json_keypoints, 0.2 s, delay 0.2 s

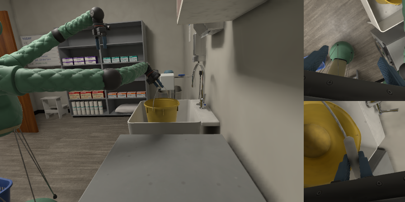R 1047 -330 1041, 26 -59 -77, 29 -71 64, 19. L 700 -120 1360, 0 0 -100, 0 -100 0, 110. Camera 215 -1269 1277, 60 76 -26, 78 -63 -6
{"right": {"points": [1016.4, -259.5, 1133.4, 1041.5, -316.4, 1028.9, 1053.0, -344.0, 1054.0]}, "left": {"points": [699.8, -120.2, 1479.9, 699.6, -184.9, 1359.7, 699.7, -54.9, 1360.1]}}

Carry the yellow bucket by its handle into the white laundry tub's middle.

{"right": {"points": [1016.3, -259.6, 1054.2, 1043.7, -323.2, 955.6, 1049.7, -337.5, 968.6]}, "left": {"points": [700.2, -120.2, 1479.2, 699.8, -184.8, 1359.0, 700.0, -54.8, 1359.4]}}
